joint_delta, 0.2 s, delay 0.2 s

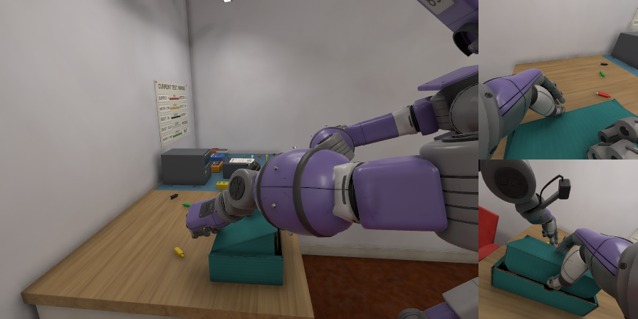R joints 98 32 -79 115 17 -79 88, 574 -5 97, 30 20 -93, 95 -5 30, 60, tips 15 11 124, 24 84 126, 7 88 125, -10 41 66. L joints 117 26 -102 70 70 -26 71, 706 16 66, 5 -54 -84, -100 -3 -4, 3, tips 15 -38 125, 24 -55 125, 6 -56 125, -10 -40 66. Torso joints 328. Base. Camera 562 522 375, 13 -96 -25, -99 -13 -2

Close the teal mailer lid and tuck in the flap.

R497501501494524505497486t502506500i500500500m500496500r500500499 L499501499504495500505512t498511502i499500500m500500500r500500500 T499 B500500500
